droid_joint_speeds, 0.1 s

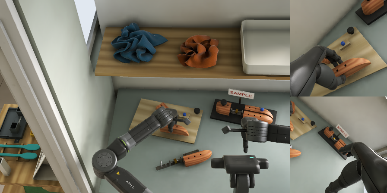R joints 145 28 -85 113 -85 95 -94, 434 -44 233, 0 0 -100, 100 0 0, 96, tips 15 -12 123, 21 106 124, 4 106 125, -13 107 122, -28 104 102. L joints 126 57 -105 103 79 -63 42, 590 259 62, -4 0 -100, -99 14 4, 28, tips 15 -26 124, 24 -69 126, 6 -69 125, -10 -42 56, -22 -42 51. Torso joints 129. Base. Camera -465 142 1580, 62 13 -77, 11 -99 -8

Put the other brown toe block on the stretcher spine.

[0.01, -0.01, 0.01, -0.01, 0.01, 0.01, -0.01, 0.00, 0.000, 0.000, 0.000, 0.000, 0.000, 0.000, 0.000, 0.000, 0.000, 0.000, 0.000, 0.000, 0.000, 0.000, 0.000, 0.25, -0.37, -0.01, 0.34, 0.04, -0.77, 1.35, 0.86, 0.000, 0.000, 0.000, 0.000, 0.000, 0.000, 0.000, 0.000, 0.000, 0.000, 0.000, 0.000, 0.000, 0.000, 0.000, -0.004, 0.000, 0.000, 0.00]
